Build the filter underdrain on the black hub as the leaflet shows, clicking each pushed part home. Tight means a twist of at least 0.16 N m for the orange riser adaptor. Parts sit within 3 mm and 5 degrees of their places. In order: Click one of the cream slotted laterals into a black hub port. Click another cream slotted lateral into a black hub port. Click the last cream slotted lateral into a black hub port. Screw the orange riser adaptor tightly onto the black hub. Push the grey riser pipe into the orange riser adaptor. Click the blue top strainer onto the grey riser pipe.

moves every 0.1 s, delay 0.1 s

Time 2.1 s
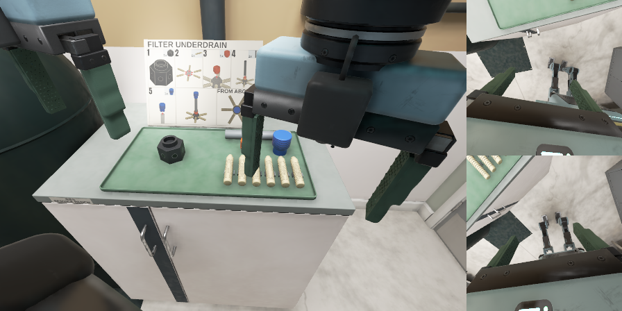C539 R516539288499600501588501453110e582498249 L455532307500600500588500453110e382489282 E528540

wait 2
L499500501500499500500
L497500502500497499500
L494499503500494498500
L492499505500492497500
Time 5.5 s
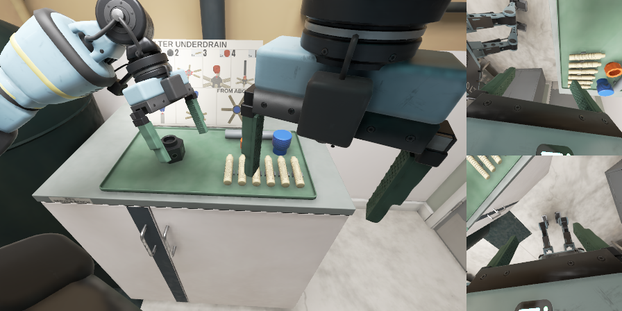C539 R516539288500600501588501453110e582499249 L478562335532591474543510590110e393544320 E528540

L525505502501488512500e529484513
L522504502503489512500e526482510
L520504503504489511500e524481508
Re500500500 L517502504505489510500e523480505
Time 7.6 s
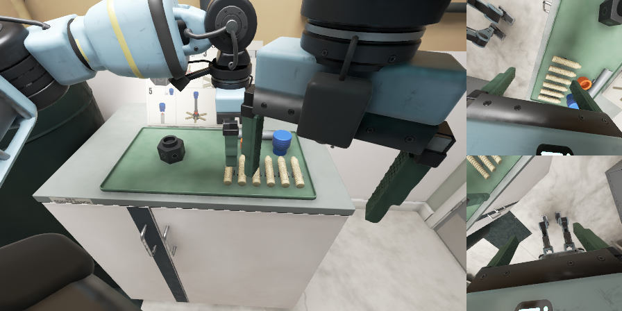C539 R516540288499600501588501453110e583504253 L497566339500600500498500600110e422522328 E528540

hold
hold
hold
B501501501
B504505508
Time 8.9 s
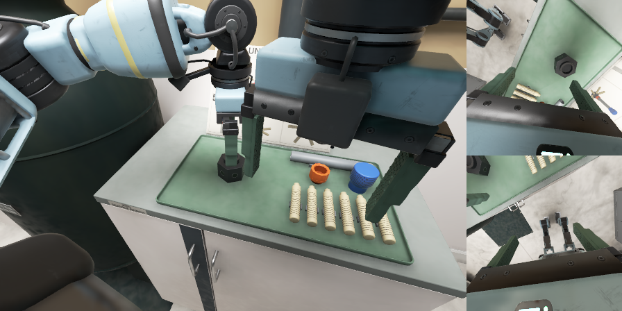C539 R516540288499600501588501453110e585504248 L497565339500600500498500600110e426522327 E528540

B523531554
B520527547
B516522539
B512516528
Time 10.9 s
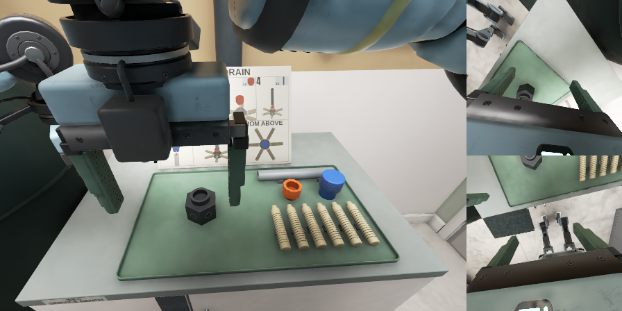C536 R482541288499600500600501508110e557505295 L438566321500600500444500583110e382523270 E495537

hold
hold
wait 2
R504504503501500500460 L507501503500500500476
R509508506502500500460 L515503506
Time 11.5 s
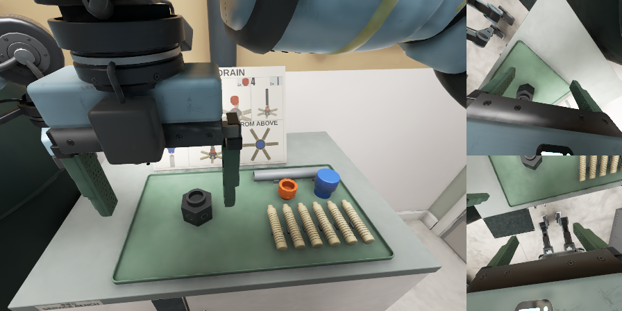C536 R482541288499600501600501509110e557505296 L438566321500600500443500582110e381523269 E494537

R517516512504500500460 L527505512
R523523517506500501460 L538506517
R529527521508501501460 L545508520500501500500
R531529522508501500463 L548509521
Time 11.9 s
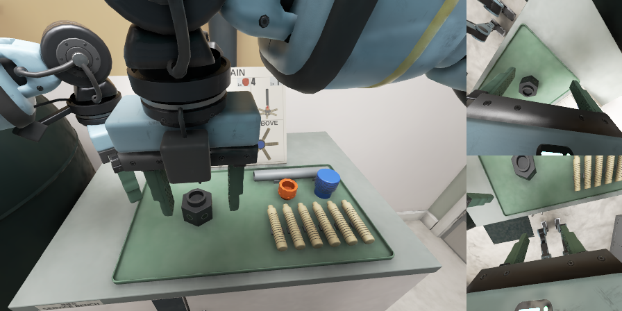C536 R490549294498600508600501509057e564509297 L451569326500600500443500582107e390523276 E494537

R532530522508500500500 L548510521
R532530523509500501500e536514499 L545513520e543502519
R532530523509501500500 L535521516
R532530522508501500500 L524527510
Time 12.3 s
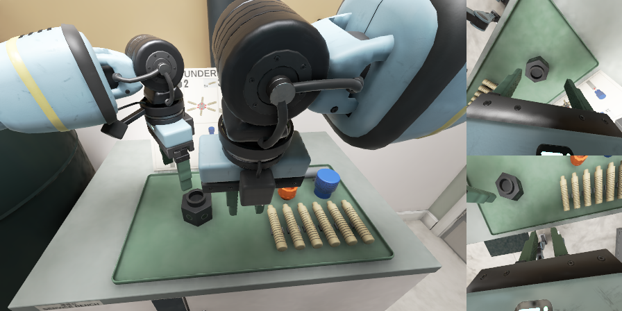C536 R504562304498598521600501508027e580516298 L472574335500600500444500583086e409524287 E494537

R531531522508500500500 L511526505
R529531522508500500500 L503517502
R524532517507500501500 L500509500
R519533512505500501500
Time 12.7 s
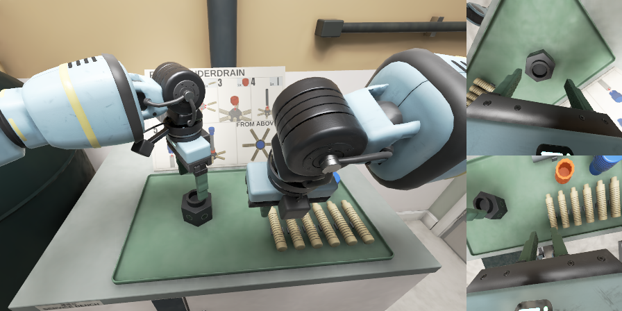C536 R517576314497594533600500508027e595525296 L476584337500600500443500582086e415529290 E494537

R513533508503500500500
R507531505502500500500e505513500
R503524502
R501515500
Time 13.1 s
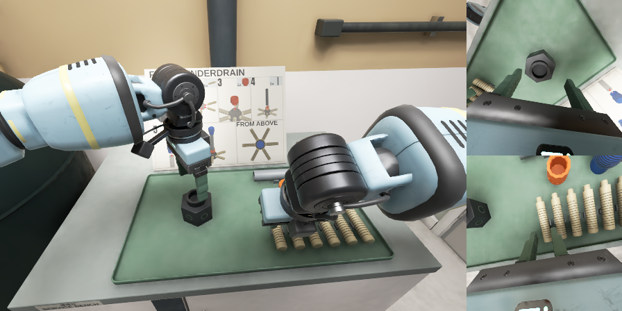C536 R522590317497593537600500508027e601533295 L476584337500600500443500582086e415529290 E494537

R500507500
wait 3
R500500500
hold
hold
R500506498 L502501497
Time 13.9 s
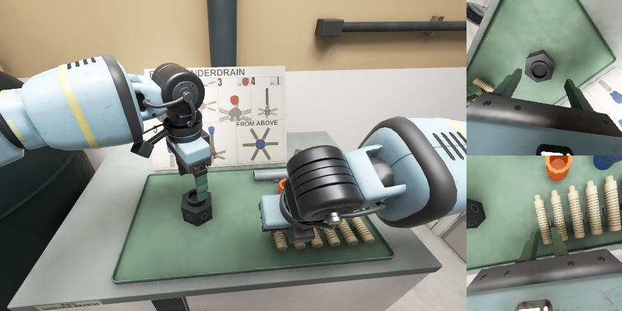C536 R522593317497593537600500508027e601535295 L476584337500600500443500583086e415529290 E494537

R500512496 L504504494
R500516496 L504513495500499500500
R500517497 L502520497
R500516499 L501521499
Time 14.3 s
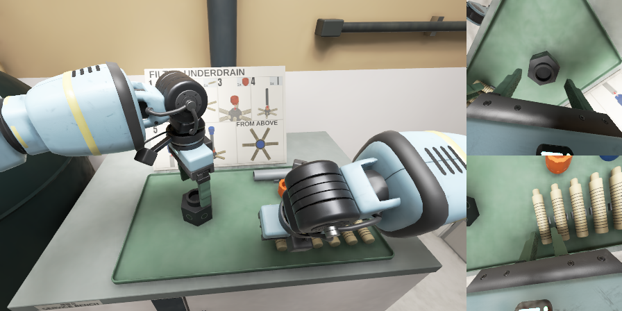C536 R522598316497593537600500508027e601537296 L478588335500600500443500582086e415531290 E494537

R500513500 L500517500
R500507500 L500514500
R500502499 L500511500
hold
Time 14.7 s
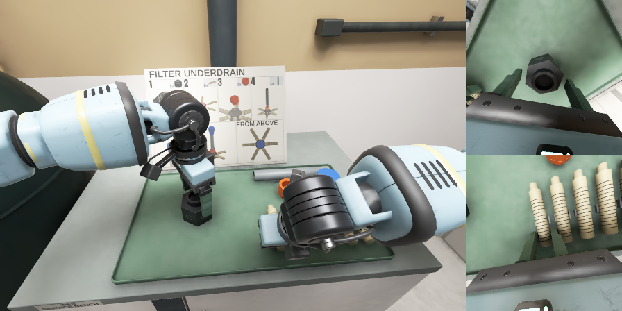C536 R522603315497593537600500508027e601541296 L478595335500600500443500582086e415535290 E494537

hold
R500500500500499500485 L500500500500500500471
hold
hold
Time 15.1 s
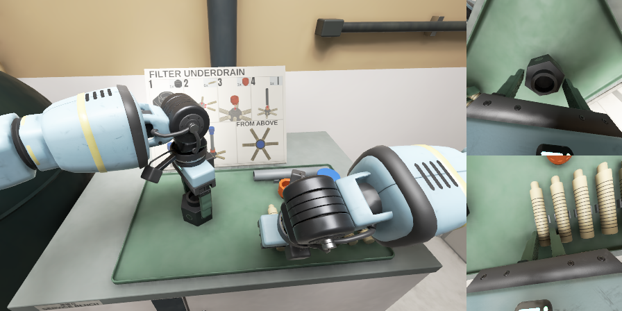C536 R522603315496593537600500509021e601541296 L478596335500600500443500582070e414535290 E494537

hold
hold
hold
R499493500
R499485500
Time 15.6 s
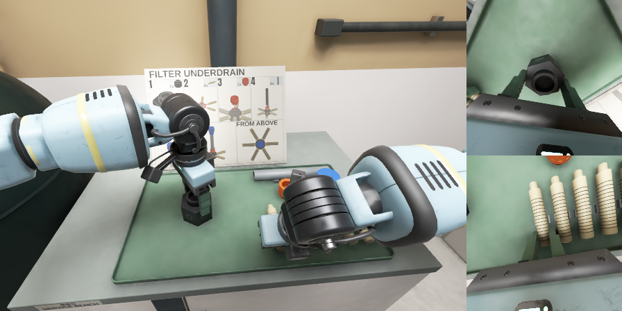C536 R522602315496593537600500509021e601541296 L478596335500600500443500582067e414535290 E494537

R496475498500498500500
R491468496500494500500
R482477492500489499500
R475491488500485500500e485490506
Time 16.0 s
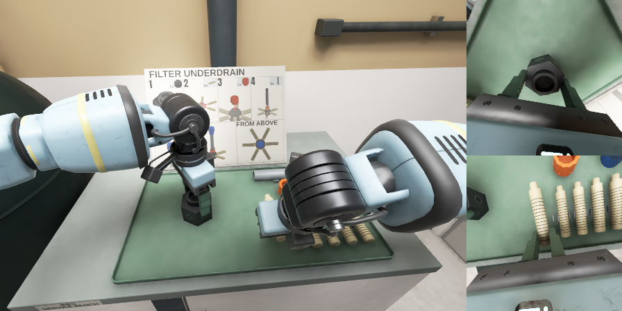C536 R519591314494593537599500515021e600535296 L478596335500600500443500582067e414535290 E494537

R472498486500483500500e483494507
R472499486500482500500
R472500486500482500500
R473502486500483501500
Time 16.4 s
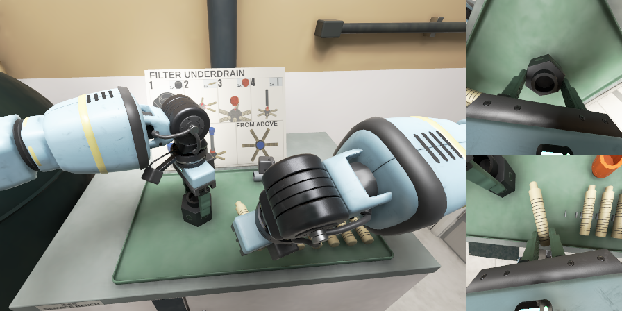C536 R507591308485593534591499541021e593533299 L478597335500600500443500582067e415536291 E494537

R477508491500486501500
R482516497500490500500
R487520503
R492519507
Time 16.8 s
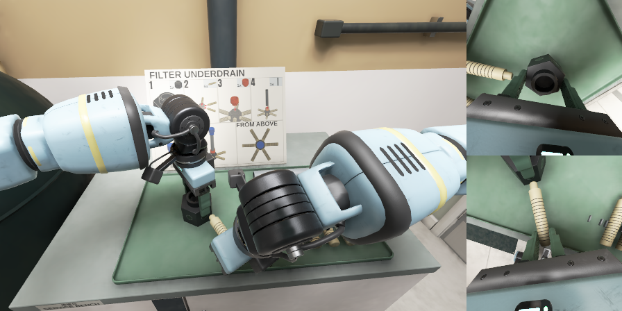C536 R498596305479593531582500557021e586536302 L478597335500600500443500582067e415536291 E494537

R495511508
R496505507
R497501505
hold
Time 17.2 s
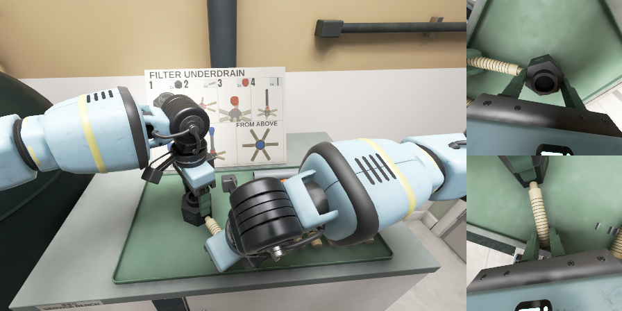C536 R495600308479593531582500557021e583540303 L478597335500600500443500582067e415536291 E494537

hold
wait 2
R499500498
R498500497
R498500499
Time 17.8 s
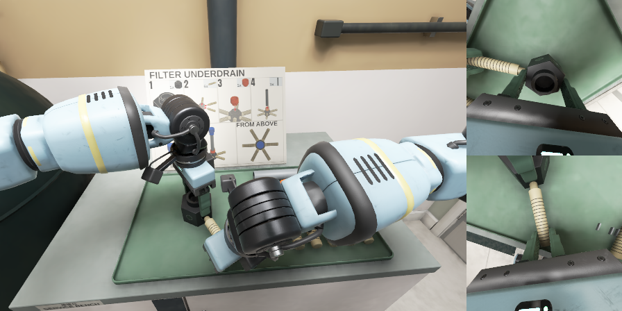C536 R495600308479593531582500557021e583540303 L478597335500600500443500582067e415536291 E494537

R498500502
R497500505
R496500506
R495500507 L500503500
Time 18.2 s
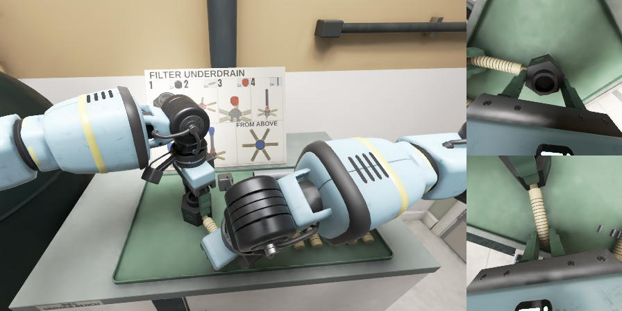C536 R494600309479593531582500557021e581540303 L478597335500600500443500582067e415536291 E494537

R494500508 L500504500
R494501509 L502505497
R494500508 L504505494
R493500510 L506505491
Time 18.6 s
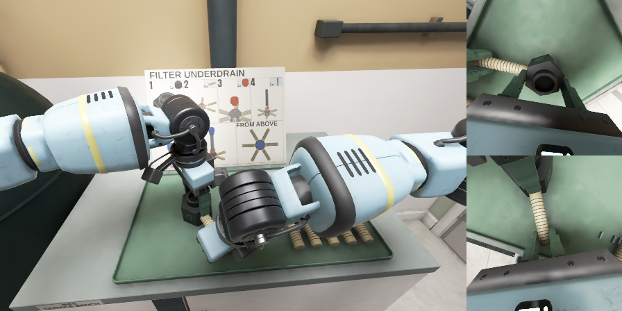C536 R492600312479593531582500557021e580540304 L477597335500600501442499582067e414536291 E494537

R491500513 L508505489
L509506489
L509506489
R494498508 L508505492
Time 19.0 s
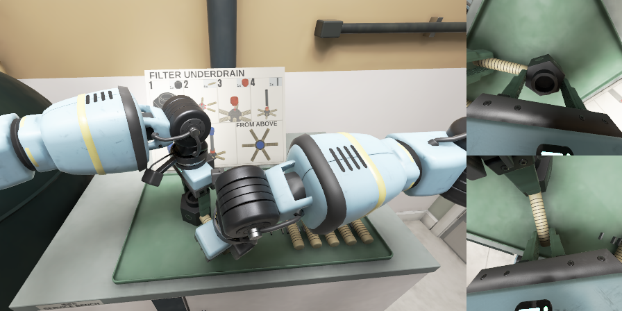C536 R491601312481594529582499557021e578540304 L477596335498600504442496581067e414535291 E494537

R497498505 L505504495
R499498501 L503503498
R501498498 L500502501
R502499497
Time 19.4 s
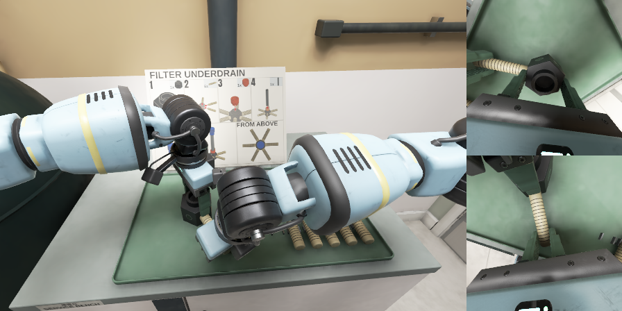C536 R492600312480593530582500557021e579540304 L478596335499600502443498582067e415535290 E494537

R502500497501499501500 L500501501
hold
hold
R501501498500500500510
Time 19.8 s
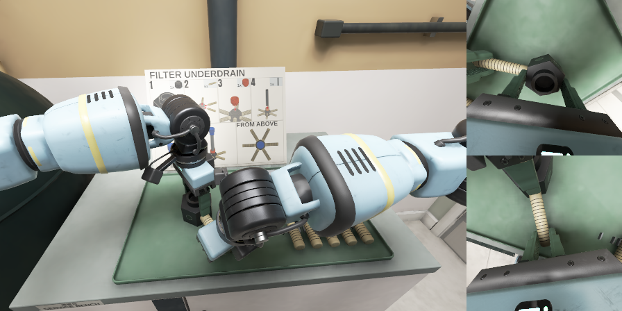C536 R492600312479593530582500557021e580540304 L478596335500600500443499582067e415536291 E494537

R500501498500500500506 L500501500
hold
R500500500
R501498501
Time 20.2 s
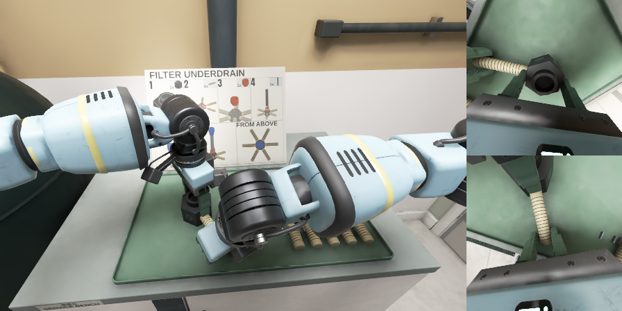C536 R492600311479593530582500557027e580540304 L477597335500600500443500582067e414536291 E494537

R501496500
R501488499e502489499
R504481498500501500500
R517481500500506500500
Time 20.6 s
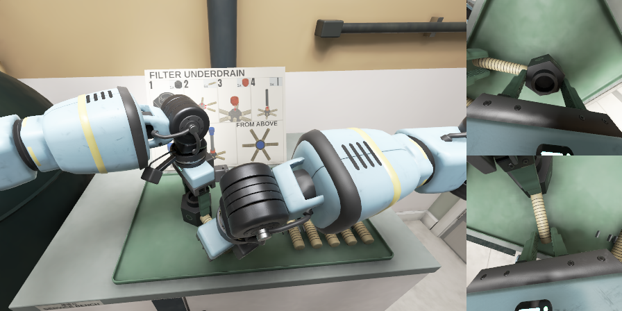C536 R492596311479593531582500557027e580538303 L478597335500600500443500582067e414536290 E494537

R531485503500511500500 L500500500500499500500
R540493505500515500500 L500500500500493500500
R543500507500517500500 L500500500500485500500
R544503508500518500500 L500500500500476500500
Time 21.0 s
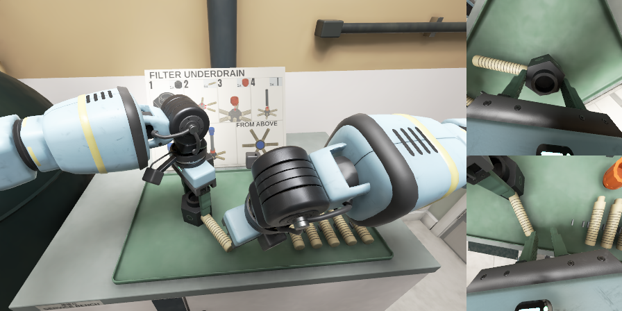C536 R506591312484593534591500541027e590535300 L477597335500600500437500577067e414536291 E494537

R544503507500518499500 L500500500500469500500
R541503506500516499500e528499485 L500500500500467500500e501496500
R536503506500514500500 L500500500500466500500
R526501504500511500500 L500500500500466500500
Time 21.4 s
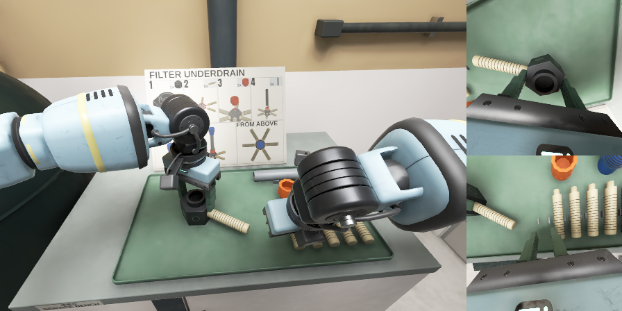C536 R525592315494593537599500516027e604535294 L478596335500600500409500541067e415535290 E494537

R516501502500507499500 L500500500500467500500
R507501501 L500500500500473500500
L500500500500481500500
R500500500 L500500500500490500500
